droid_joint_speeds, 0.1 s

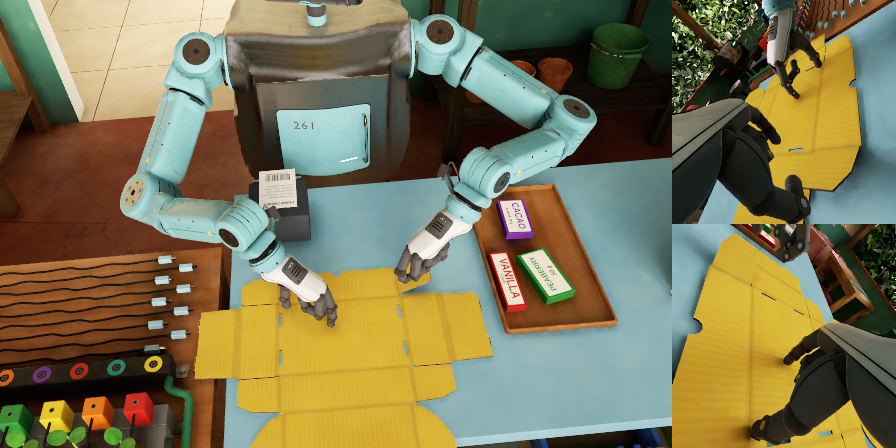R joints 66 25 -50 97 59 -76 -4, 551 -56 876, 2 -1 -100, 54 84 0, 52, tips 14 1 124, 15 93 125, 6 43 74. L joints 72 53 -58 114 76 -60 1, 516 151 917, 7 -9 -99, -59 80 -11, 28, tips 16 -17 107, 16 -77 107, 6 -43 74. Torso joints 226. Base. Camera 1199 -13 1796, -68 2 -73, 7 100 -4

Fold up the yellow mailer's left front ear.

[0.00, 0.00, 0.00, 0.00, 0.00, 0.00, 0.00, 0.63, 0.000, 0.010, 0.000, 0.000, 0.000, 0.000, 0.000, 0.000, 0.000, -0.18, 0.12, -0.02, 0.04, -0.08, 0.17, -0.05, 0.70, 0.000, 0.000, 0.000, 0.000, 0.000, 0.000, 0.000, 0.000, 0.000, 0.000, 0.000, 0.000, 0.00]
